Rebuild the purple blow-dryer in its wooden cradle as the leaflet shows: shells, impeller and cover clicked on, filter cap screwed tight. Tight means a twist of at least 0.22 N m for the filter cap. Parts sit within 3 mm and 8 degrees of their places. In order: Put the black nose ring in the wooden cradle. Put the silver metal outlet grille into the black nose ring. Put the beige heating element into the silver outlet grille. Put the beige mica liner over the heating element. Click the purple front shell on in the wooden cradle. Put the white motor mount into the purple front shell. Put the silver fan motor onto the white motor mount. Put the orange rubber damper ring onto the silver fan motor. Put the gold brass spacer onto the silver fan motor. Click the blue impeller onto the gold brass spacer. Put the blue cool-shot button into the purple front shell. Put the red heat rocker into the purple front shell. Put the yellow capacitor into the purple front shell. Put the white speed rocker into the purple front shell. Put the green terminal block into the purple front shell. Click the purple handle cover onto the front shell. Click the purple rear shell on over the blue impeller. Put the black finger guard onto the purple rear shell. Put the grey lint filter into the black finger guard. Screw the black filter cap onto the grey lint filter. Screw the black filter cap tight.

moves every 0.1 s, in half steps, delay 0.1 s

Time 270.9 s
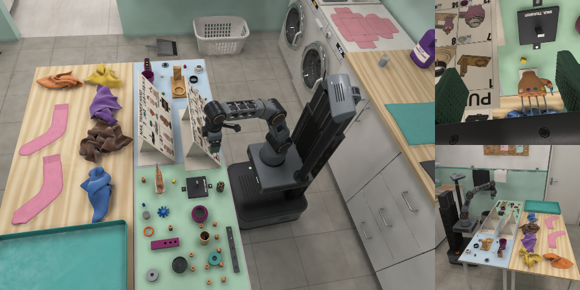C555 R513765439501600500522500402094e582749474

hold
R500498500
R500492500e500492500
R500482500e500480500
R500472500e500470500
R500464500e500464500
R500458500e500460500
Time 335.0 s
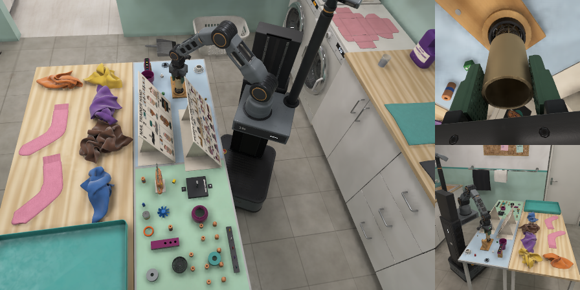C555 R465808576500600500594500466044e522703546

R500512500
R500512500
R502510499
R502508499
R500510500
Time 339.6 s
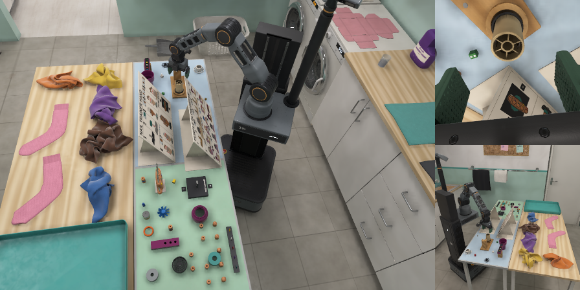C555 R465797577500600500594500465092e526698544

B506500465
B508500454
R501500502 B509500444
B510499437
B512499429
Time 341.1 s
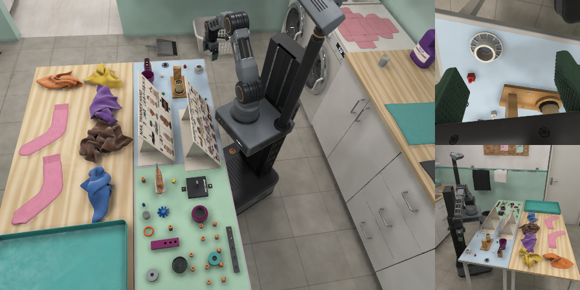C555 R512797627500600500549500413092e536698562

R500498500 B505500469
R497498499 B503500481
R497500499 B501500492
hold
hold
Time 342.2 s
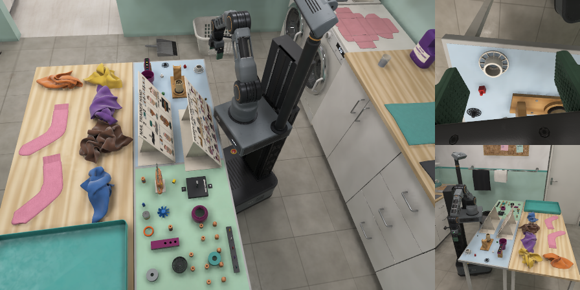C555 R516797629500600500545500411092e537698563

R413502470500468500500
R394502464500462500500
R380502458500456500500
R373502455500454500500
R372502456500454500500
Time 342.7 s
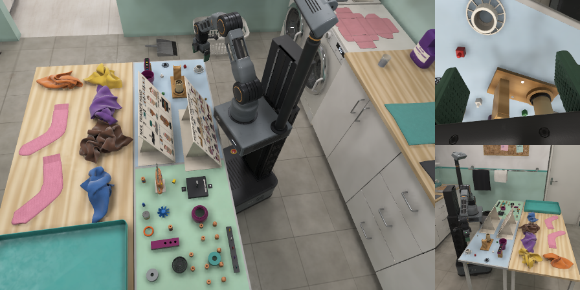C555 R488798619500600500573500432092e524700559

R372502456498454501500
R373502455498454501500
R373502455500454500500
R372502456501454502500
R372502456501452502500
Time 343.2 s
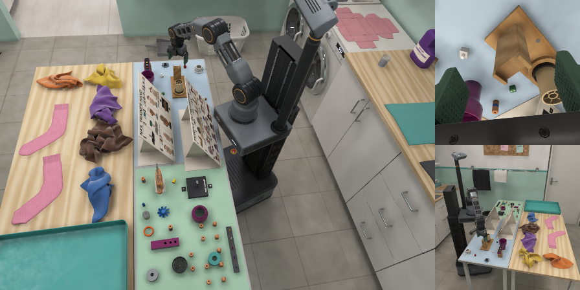C555 R454798607500600500595500469092e508709554

R374506457500454500500
R377514457500456500500
R385526460499458503500
R399532464499462503500
R424528474500472500500
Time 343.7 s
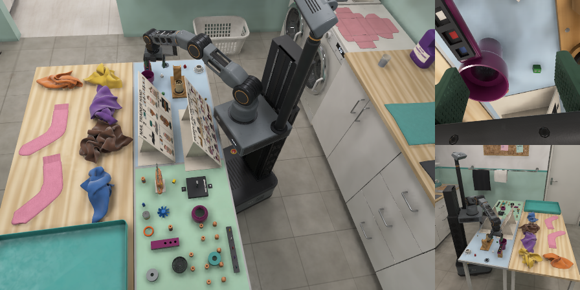C555 R423803595500600500600500508092e491731551

R449522484500482500500
R476512492501492502500
R493504499
hold
hold
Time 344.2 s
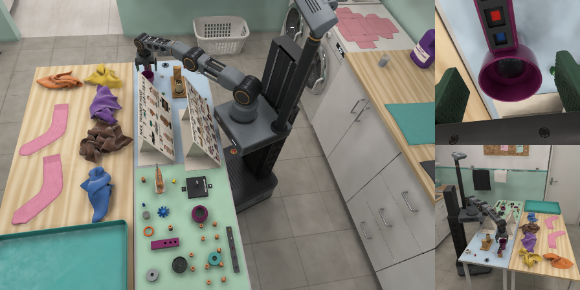C555 R416806593500600500599500517092e488744550

hold
hold
R501502484
R502506470
R502510465
R504516473
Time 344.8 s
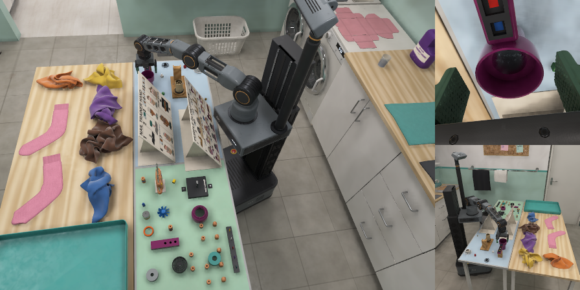C555 R416807588500600500599500517092e488736547

R502526486
R502532495
R500534500
R500528500
R500516500
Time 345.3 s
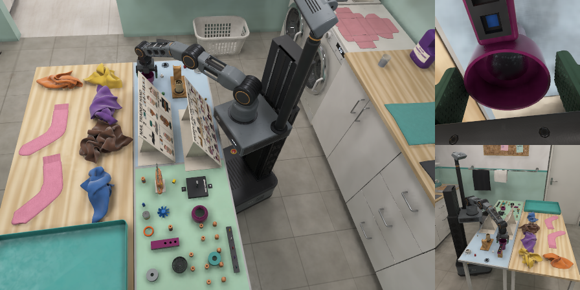C555 R417815586500600500599500517092e487738547

hold
hold
R500500500500500500477
hold
hold
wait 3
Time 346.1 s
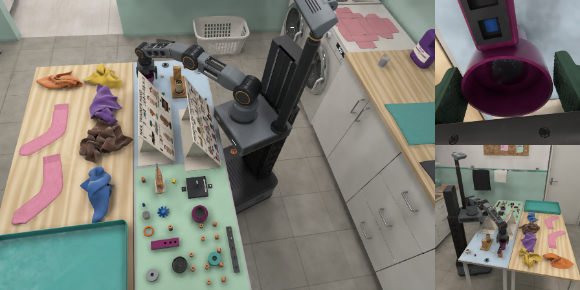C555 R417816586500600500599500517080e487739547

hold
hold
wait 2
R501474502
R506446504
R527426513500506500500
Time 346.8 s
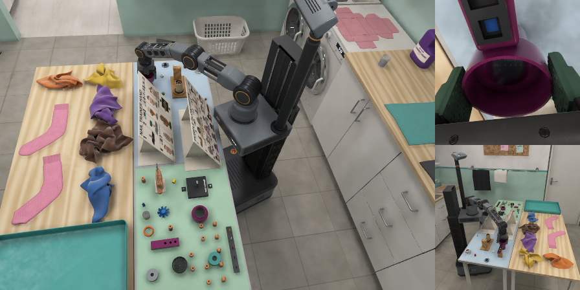C555 R417812587500600500599500517078e488735547

R548422523500510500500
R567416535500516500500
R583412543500518500500
R592410547500520500500
R595416550499520498500
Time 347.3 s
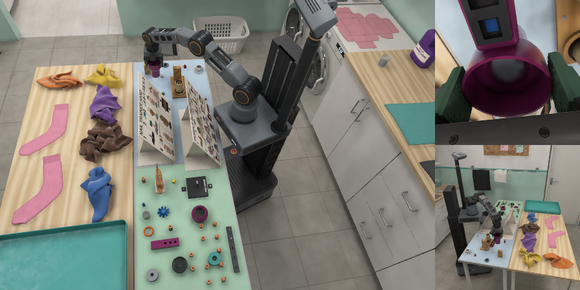C555 R433791595499600500600501504078e501711549

R604440554499522498500
R613466559499524498500
R621484564500526500500
R623490565500528500500
R622494563501528497500
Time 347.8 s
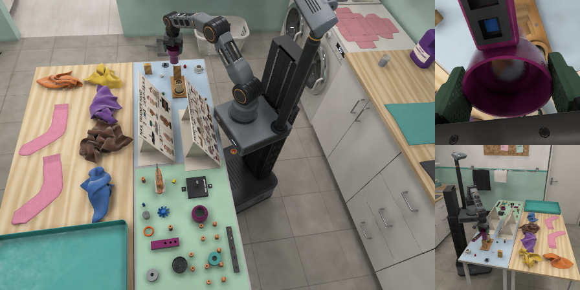C555 R462779610499600500598501482078e517698552

R622496563501526497500
R616498560500524500500
R607496555500524500500
R580498542501518497500
R552498527501512497500
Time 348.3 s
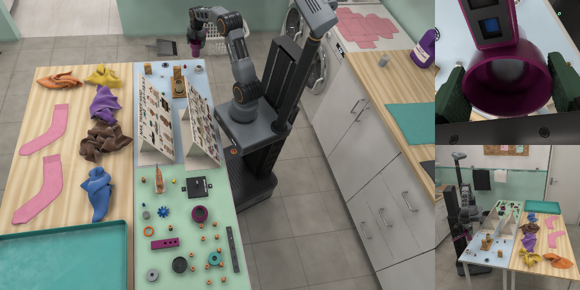C555 R492778626499600499592500460078e530695557

R525500514
hold
hold
R500498500
hold
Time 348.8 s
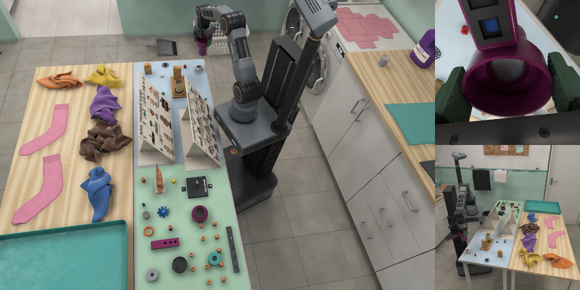C555 R497778628500600500590500457078e531696558

hold
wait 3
B500500502
B498500510
B496500522
B494500535
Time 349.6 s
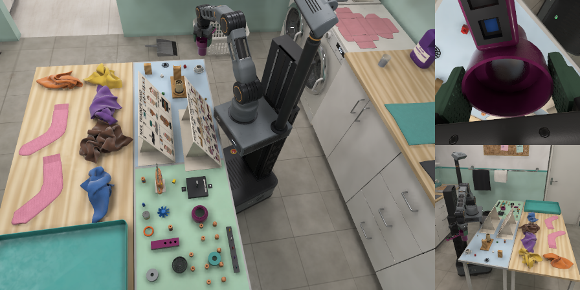C555 R495778627500600500591500458078e531696557

B493500546
R497498499 B491499556
B489499564
B488499569
B487499574
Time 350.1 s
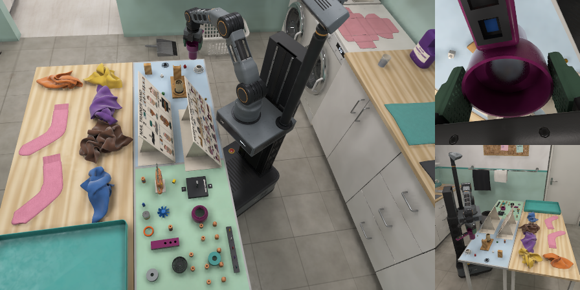C555 R479778614500600500597500477078e527696551

R499500498 B487499577
B486499580
B486499580
B487499577
B488499572
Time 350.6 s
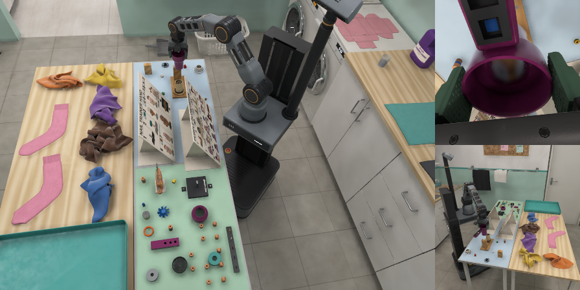C555 R461778588500600500600500506078e524696542

B488499567
B489499560
B491499551
R501500502 B493500540
B495500530
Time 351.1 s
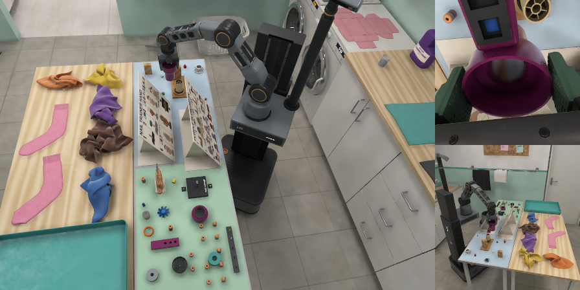C555 R452778567500600500596500526078e524696537

B497500518
R500498500 B499500508
R501498502
hold
hold
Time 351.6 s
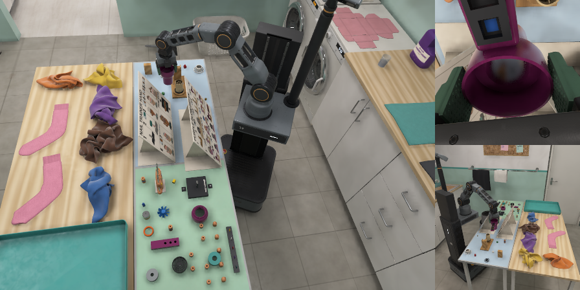C555 R451778561500600500595500532078e525696535

hold
R514506515500504500500
R531514534500510500500
R546522551501516502500
R552526557501518502500
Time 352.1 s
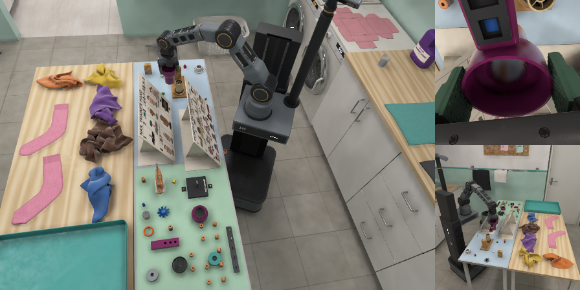C555 R455780566500600500596500528078e527694538

R548528550502514499500
R535526538502510499500
R519528519500506500500
R506530508
R501520502
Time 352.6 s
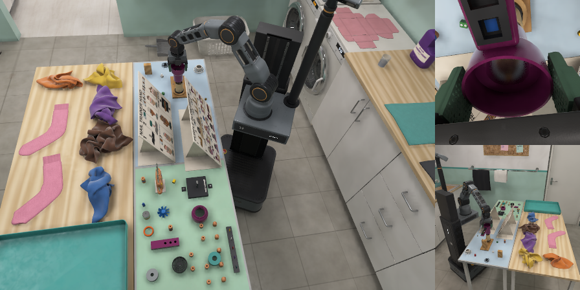C555 R464788576500600500598500518078e528695542

hold
hold
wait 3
R499500498
hold
hold
